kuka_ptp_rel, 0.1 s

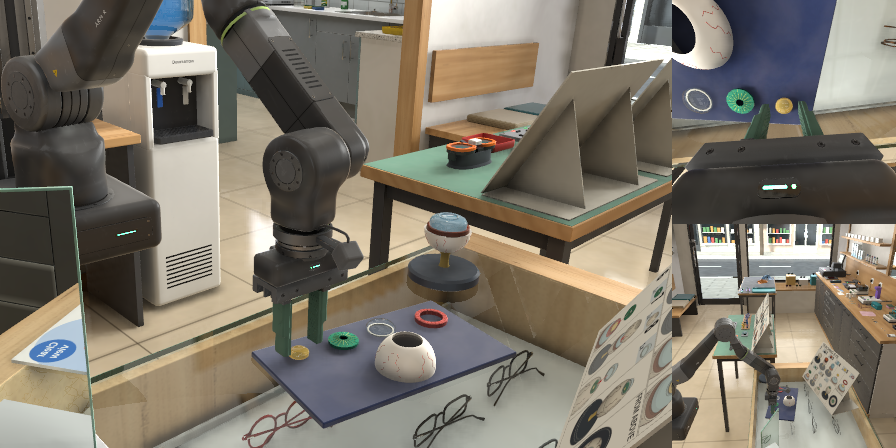R joints -13 56 77 0 47 13, 621 67 833, 0 0 -100, 0 -100 0, 40. Torso joints 479. Camera 1195 -416 1264, -69 64 -35, 67 74 4

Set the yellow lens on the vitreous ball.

PTP_REL {A1 -0.01, A2 0.18, A3 -0.01, A4 0.00, A5 -0.18, A6 0.01}
